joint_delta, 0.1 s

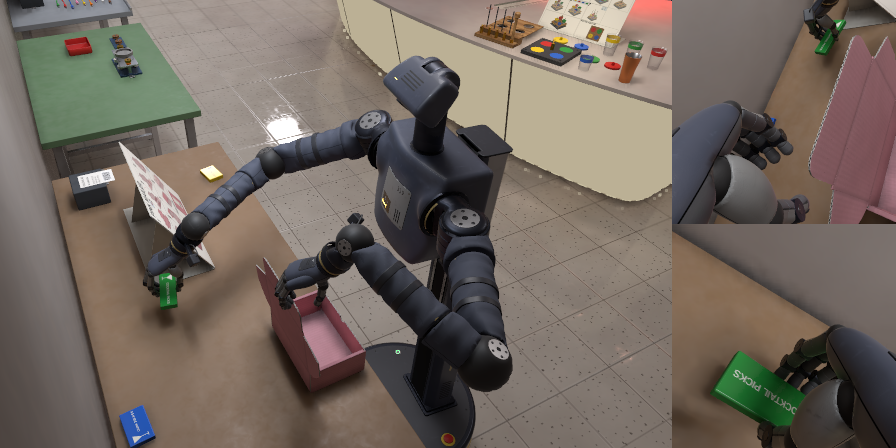R joints 62 30 -72 71 38 -59 51, 696 -193 886, 0 0 -100, 100 -8 0, 40, tips 16 17 124, 21 72 125, 4 72 125, -13 71 122, -28 85 109. L joints 85 69 -63 133 85 -76 30, 422 193 1144, 0 1 -100, -82 58 0, 40, tips 15 -20 124, 21 -75 126, 4 -75 126, -12 -75 122, -27 -77 109. Torso joints 744. Base. Camera 679 984 2045, -29 -71 -64, -93 36 3

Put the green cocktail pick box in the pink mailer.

R535515512537530449489485t499517497i500491498m500496499r500497499l500500500 L500500500500500500500501t500500500i500500500m500500500r500499500l500500500 B500500500
